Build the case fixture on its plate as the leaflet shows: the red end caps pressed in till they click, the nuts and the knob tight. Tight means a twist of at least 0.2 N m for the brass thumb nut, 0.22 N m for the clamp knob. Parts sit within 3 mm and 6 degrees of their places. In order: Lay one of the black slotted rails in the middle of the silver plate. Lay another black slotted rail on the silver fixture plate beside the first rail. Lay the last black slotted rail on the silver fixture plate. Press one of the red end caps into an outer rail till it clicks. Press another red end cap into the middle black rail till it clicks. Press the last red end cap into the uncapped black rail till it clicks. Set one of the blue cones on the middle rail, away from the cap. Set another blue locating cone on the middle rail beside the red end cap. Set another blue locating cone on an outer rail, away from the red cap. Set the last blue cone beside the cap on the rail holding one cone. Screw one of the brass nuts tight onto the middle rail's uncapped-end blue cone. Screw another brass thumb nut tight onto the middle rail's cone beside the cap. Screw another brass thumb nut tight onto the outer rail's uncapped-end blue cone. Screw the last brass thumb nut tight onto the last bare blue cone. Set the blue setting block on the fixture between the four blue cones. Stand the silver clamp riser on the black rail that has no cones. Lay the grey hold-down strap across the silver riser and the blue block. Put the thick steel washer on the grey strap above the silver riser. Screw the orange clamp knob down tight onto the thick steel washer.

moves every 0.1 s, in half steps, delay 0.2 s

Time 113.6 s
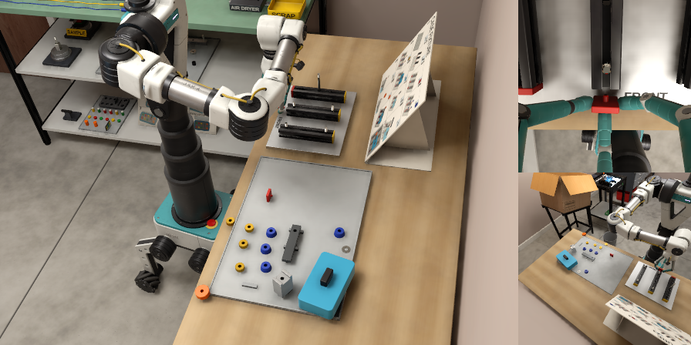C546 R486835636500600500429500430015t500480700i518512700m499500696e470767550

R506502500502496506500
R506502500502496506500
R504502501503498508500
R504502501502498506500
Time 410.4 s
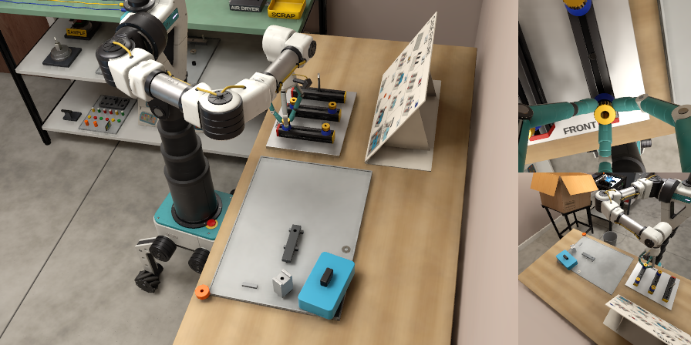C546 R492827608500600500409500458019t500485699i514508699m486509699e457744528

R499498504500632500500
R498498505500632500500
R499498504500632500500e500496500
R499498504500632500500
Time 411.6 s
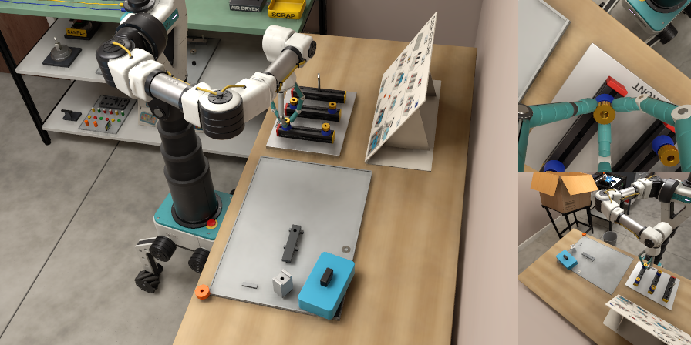C546 R492827608500600500519500598019t500484699i513508699m486508699e457744528

R499498504500496500500t500513496i486492494m514489494
R499498504500486500500t500504499i495497499m505496499
R499498504500446500500t500499500i501500500m500501500
R501498502500402500500t500499500i501501500m499501500e497498497
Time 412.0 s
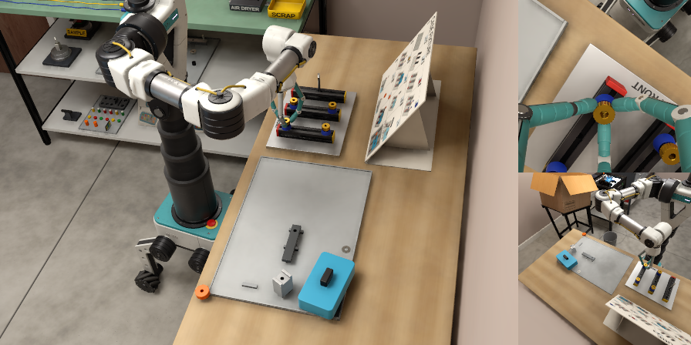C546 R492827609500600500519500598019t500484699i513508699m485508699e457744528

R501498502499370498500t500499500i502501500m499502500
R501498502499360498500t500499500i502501500m498502500
R499498503500358500500t500497500i503501500m497502500
R499498503498358501500
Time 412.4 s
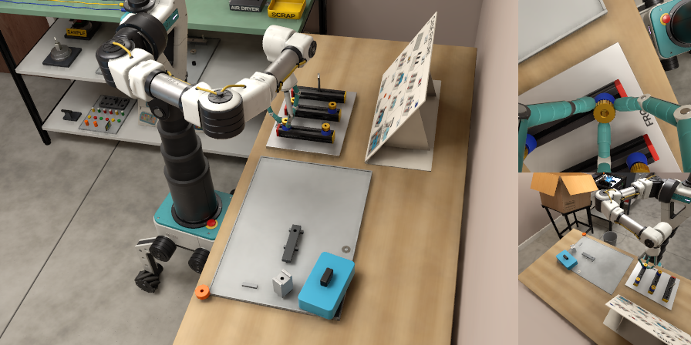C546 R492827609500600500462500592024t500481700i515510699m484509700e457744528

R499498503498358501500e496500495
R499498503500356500500i501500500
R499498503500356500500i501500500
R499500503500356500500m500501500
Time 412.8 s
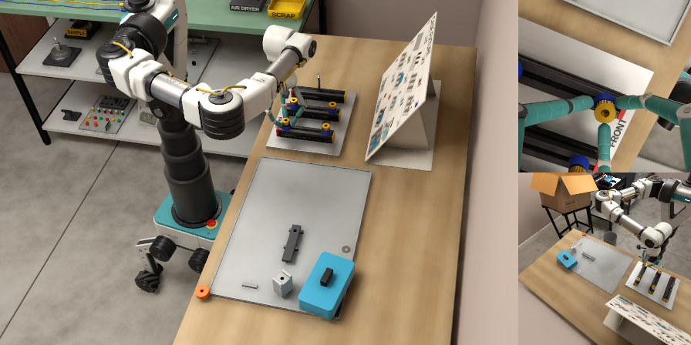C546 R492827609500600500405500531030t500478700i518511699m481510700e457744528

R499498503499358498500
R499498503500358500500e495498493
R498498501500358500500
R498498501500356500500
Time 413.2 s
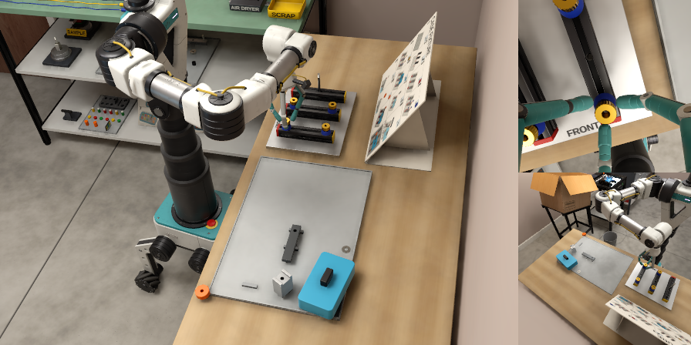C546 R492827609500600500415500447030t500478700i519511699m481511700e457745528

R499498503500356500500
R499498503500356500500
R499498503500358500500e497500497
R499498503500358500500
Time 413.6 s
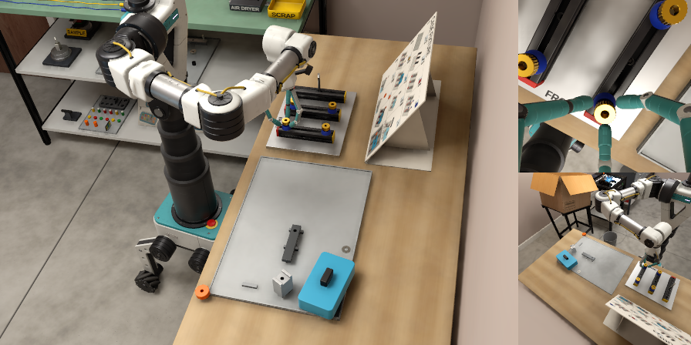C546 R492827609500600500487500401031t500478700i519511699m481511700e457745528

R499498503499358498500
R499498503499356498500
R499498503500356500500
R499498503498358501500
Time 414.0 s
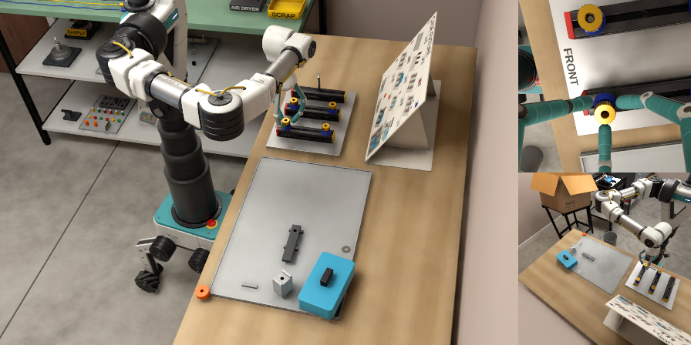C546 R492827609500600500567500426031t500478700i519511699m481511700e457745528

R499500503498358501500e500498500
R499500504500358500500
R499498504500356500500
R499498503500364500500
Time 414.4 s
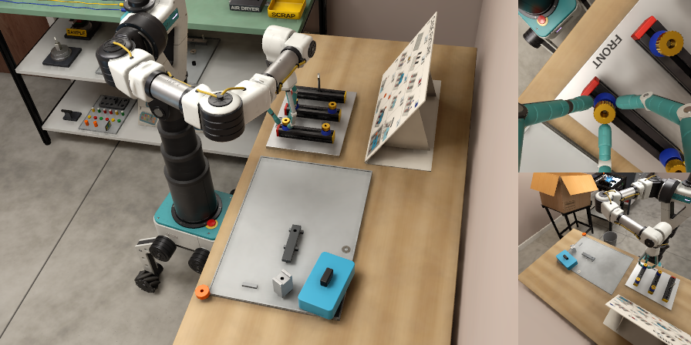C546 R492827609500600500600500503031t500478700i519511699m481511700e457745528

R499498503498406501500
R499498503498452501500
hold
hold
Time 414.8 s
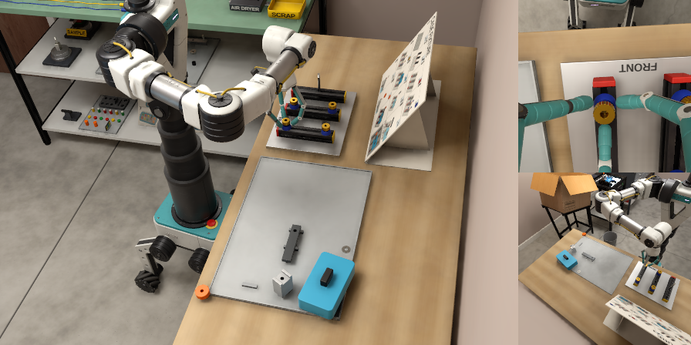C546 R492827609500600500573500568031t500478700i519511699m481511700e457746528

hold
R499498503500504500500t500503500i498499500m502498500
R499498503500506500500t500505500i496498500m504497500
R499498503500508500500t500505500m504497500
R499498503500516500500t500505500i496498500m504497500
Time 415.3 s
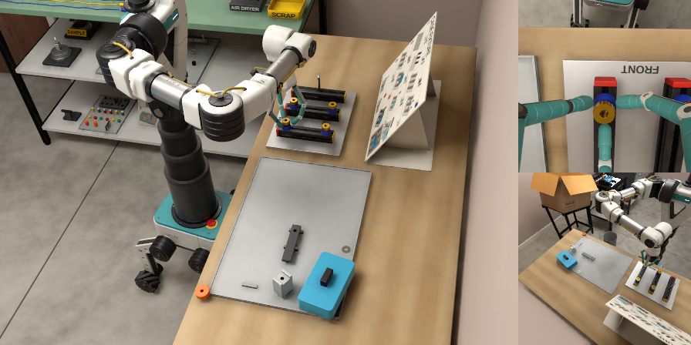C546 R492827609500600500571500570030t500479700i518511699m482511700e457746528

R499500503500550500500t500500499i496497500m501500500
R499500503500590500500t500502499i499499499m502499499e497496497
R499500503500618500500t500508497i492496497m510494496
R499498503500628500500t500515496i484493494m517489493
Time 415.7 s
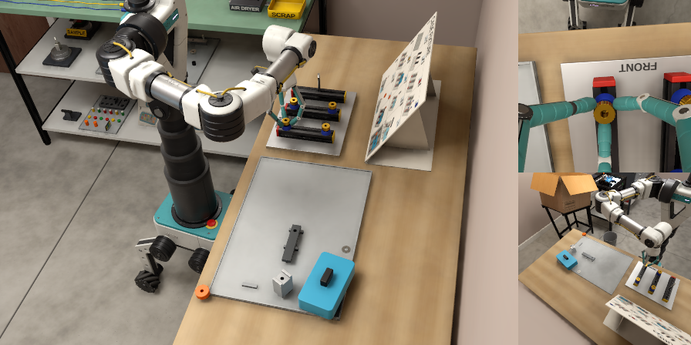C546 R492827609500600500579500561022t500483700i515509700m484509700e457746528

R499498503499632498500t500518494i479490492m521486491
R499498503499632498500
R501498504500632500500m520485491
R501498502500632500500t500516495i479490492e497496497
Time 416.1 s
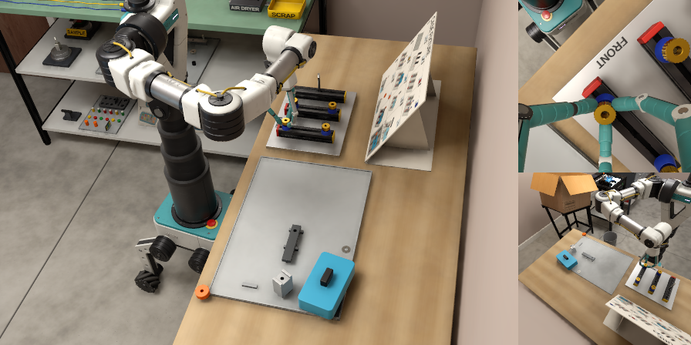C546 R492827609500600500600500491019t500485699i514508699m486509699e457745528

R501498502500632500500
R499498503500632500500
R499498503500632500500
R499498503500632500500
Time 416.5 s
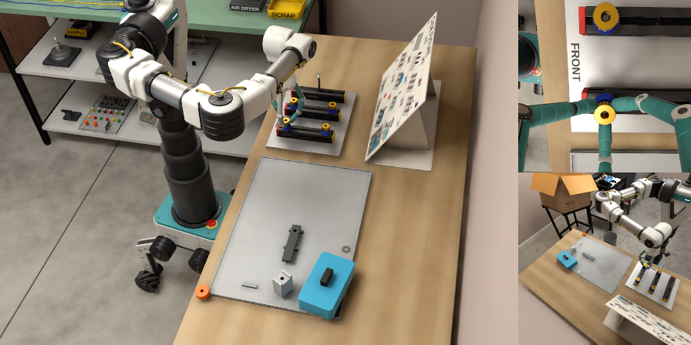C546 R492827609500600500563500422019t500485699i514507699m486509699e457745528

R499498503499632498500e496496495
R499498503499632498500
R499498503500632500500
R499498503500632500500
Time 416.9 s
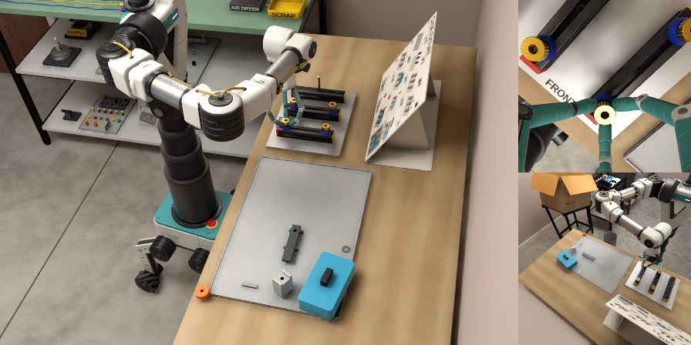C546 R492827609500600500487500401019t500485699i514508699m486509699e457745528

R499498503500634500500
R497498503500632500500t500515495i479491492e497496497
R497498503500632500500
R498498505500632500500
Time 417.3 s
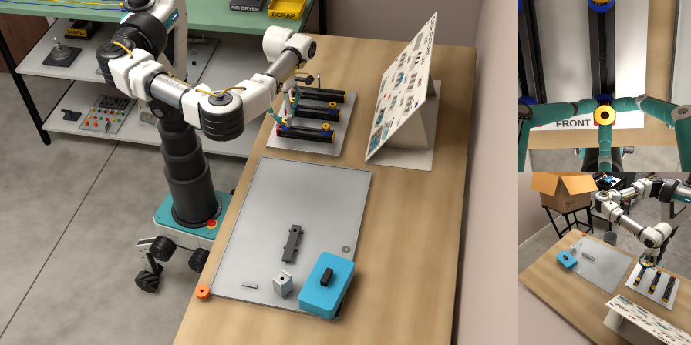C546 R492827608500600500420500441019t500485699i514508699m486509699e457745528

R498498505500632500500
R499498504500632500500
R499498504500632500500m519485492e500496500
R499498504500632500500
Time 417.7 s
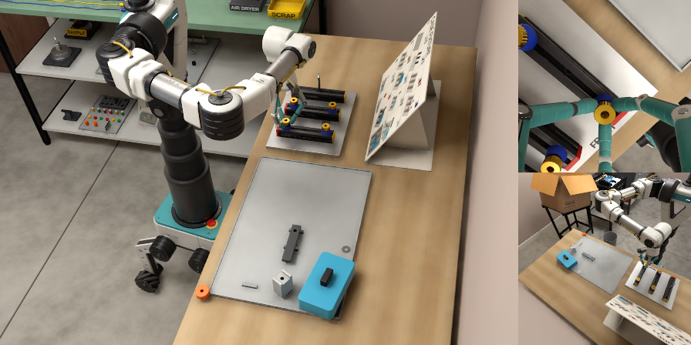C546 R492827608500600500401500517019t500485699i514508699m486508699e457745528

R499498504500632500500
R499498504500632500500
R499498504500632500500
R499498504500626500500
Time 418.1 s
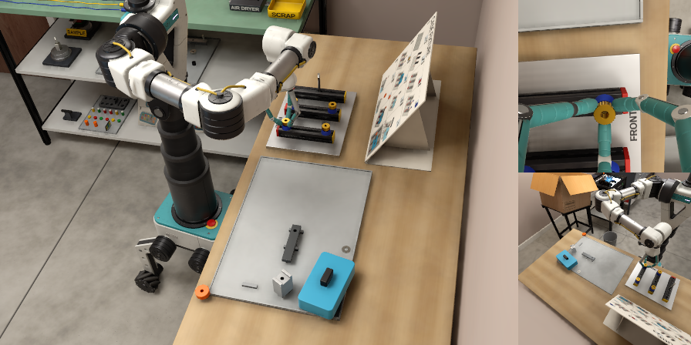C546 R492827608500600500444500583019t500485699i513508699m486508699e457744528

R499498504500588500500
R501498504500546500500
hold
Rm521487491
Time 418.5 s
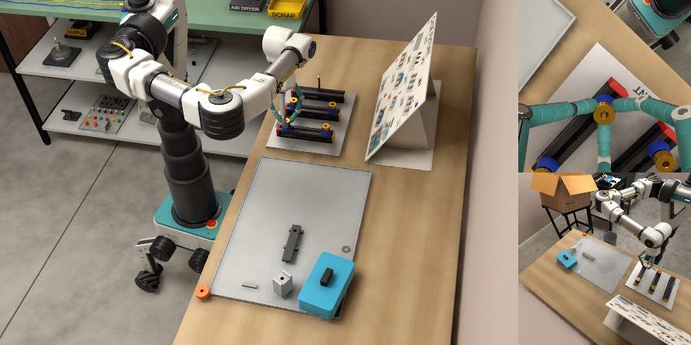C546 R492827608500600500513500599019t500484699i513508699m485507699e457745528

hold
Rt500512496i485493494m516490494
R499498504499496498500t500504499i495497498m505496498
R499498504499486498500t500499500i501500500m499500500e497494497
R501498504500446500500t500499500i501501500
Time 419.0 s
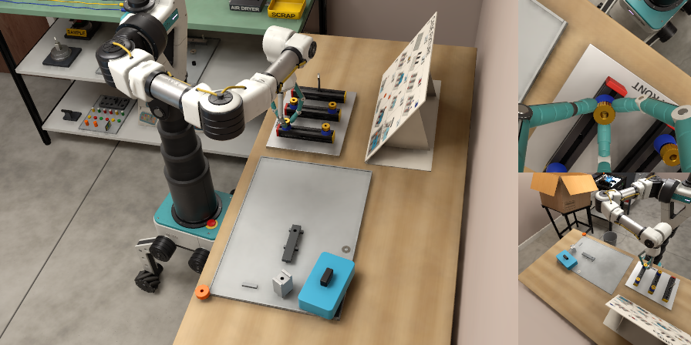C546 R492827608500600500520500598019t500484699i513508699m485508699e457745528

R501498502500402500500t500499500i501501500m499501500
R501498502500370500500t500499500i502501500m498502500
R499498503500360500500t500497500i503501500m497502500
R499498503500358500500e497500497
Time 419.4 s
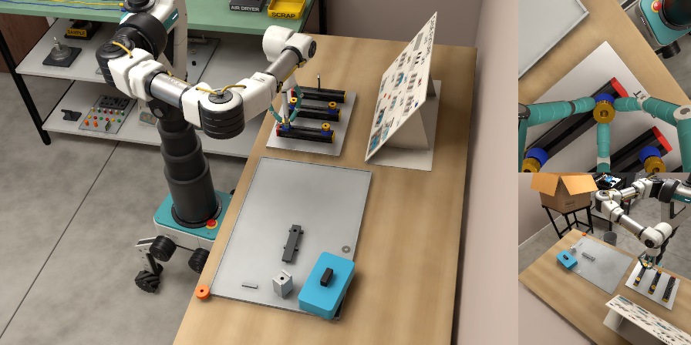C546 R492827609500600500482500598024t500481699i515510699m484508699e457744528

R499498503500358500500t500498500i502501500m498501500
R499498503500356500500m499501500
R499498503500356500500i501500500m500501500
R499498503499356498500i501500500
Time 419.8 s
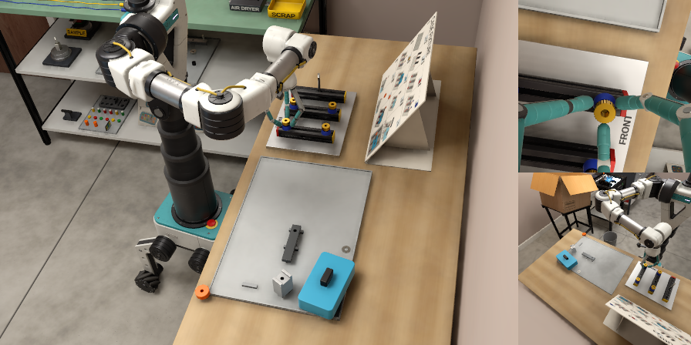C546 R492827609500600500414500551030t500479699i518511699m481510700e457744528

R499498503499358498500t500499500e497498497
R499498503499358498500
R499498503498358501500
R499498503498356501500
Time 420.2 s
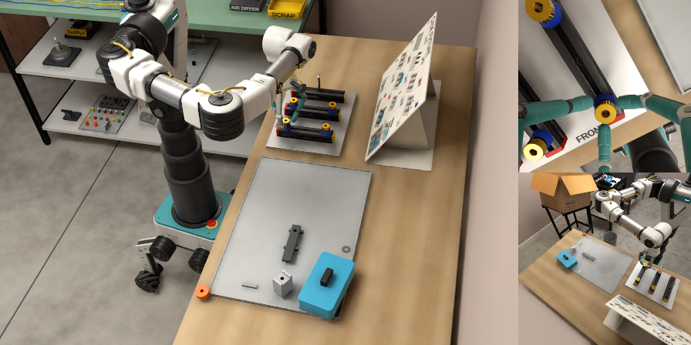C546 R492827609500600500406500466031t500478699i519511699m481511700e457745528

R499498503500356500500
R499498503500356500500e497500497
R498498501500358500500
R499498503500358500500
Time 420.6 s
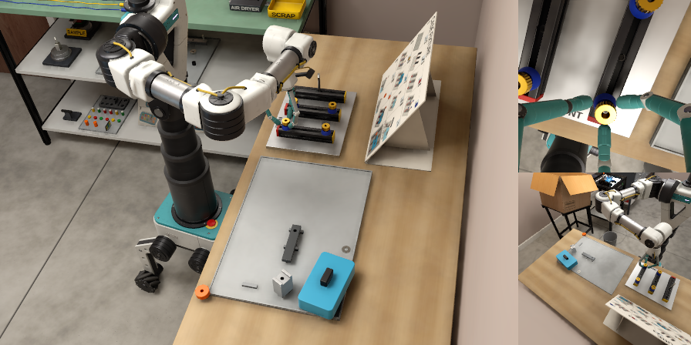C546 R492827609500600500466500406031t500478699i519511699m481511700e457745528

R499498503500358500500
R499498503500356500500
R499498503500356500500e497498497
R499500503500356500500
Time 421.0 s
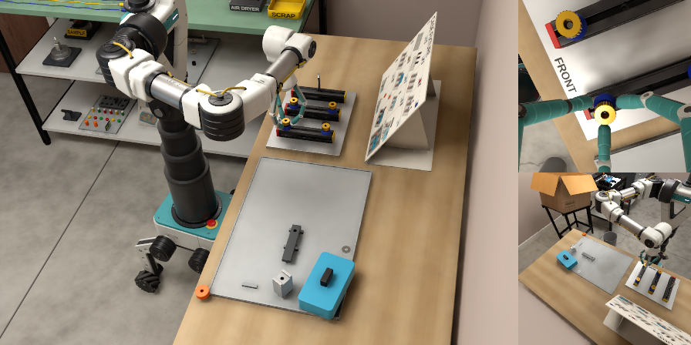C546 R492827609500600500549500413031t500478699i519511699m481511700e457745528

R499498503500358500500
R499498503500358500500
R499498503498358501500
R499500503498356501500
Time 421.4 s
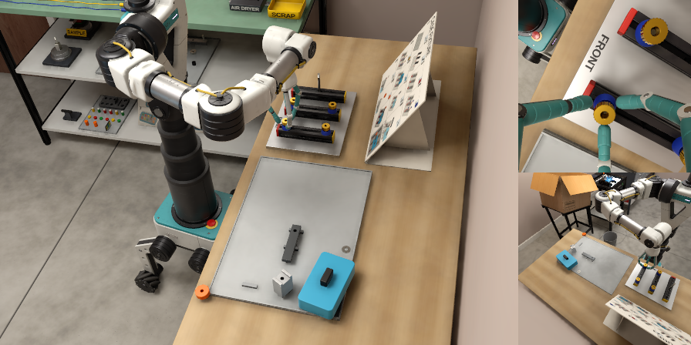C546 R492827609500600500598500482031t500478699i519511699m481511700e457745528

R499498503500364500500e497498497
R499498503500406500500
R499498503500452500500
hold
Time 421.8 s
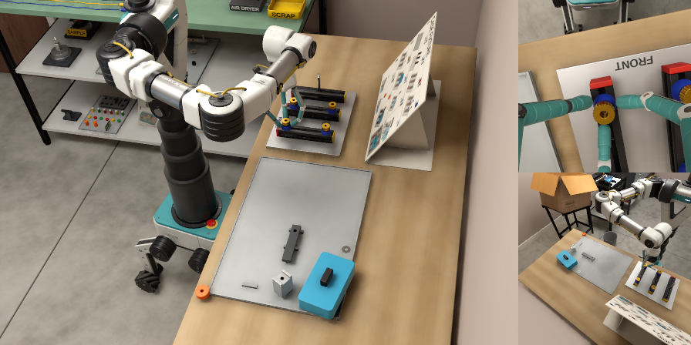C546 R492827609500600500579500561031t500478699i519511699m481511700e457746528

hold
hold
R499498503500504500500t500503500i498499500m503499500
R499498503500506500500t500505500i496498500m505498500
R499498503500508500500t500505500m505498500
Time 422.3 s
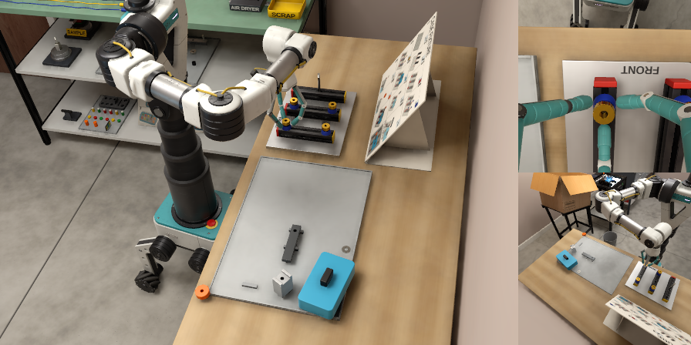C546 R492827609500600500571500571031t500478699i519511699m481511700e457745528

R499498503499516498500t500505500i496498500m504497500
R499498503499550498500t500501500i496498500m500499500
R499498503500590500500i496497500
R499498503500618500500t500505498i495497498m506496497
